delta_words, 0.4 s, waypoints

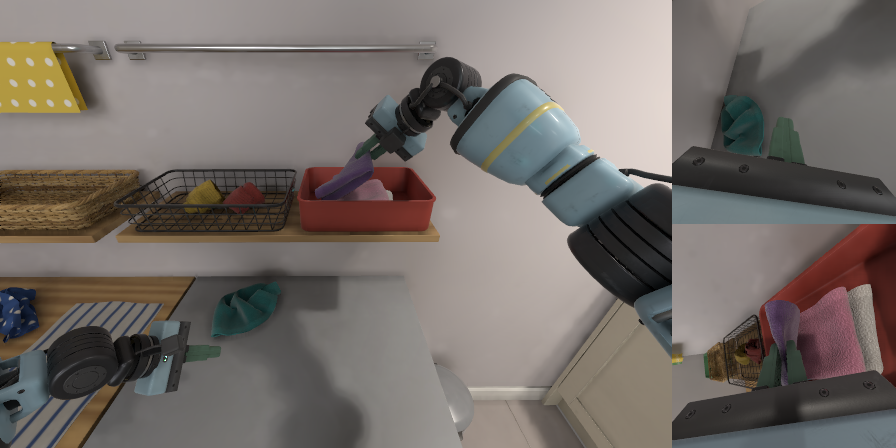R 60 153 561, -56 65 51, 76 65 1, 9. L -254 495 332, 51 68 52, 0 61 -79, 0. Base. Head 0 30. Camera 614, 0 50 87, 100 0 0

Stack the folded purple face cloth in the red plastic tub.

R right 20 down 21 tipnear 1 ccw 1 tipright 9 close 4 L right 0 B500500500 E500501
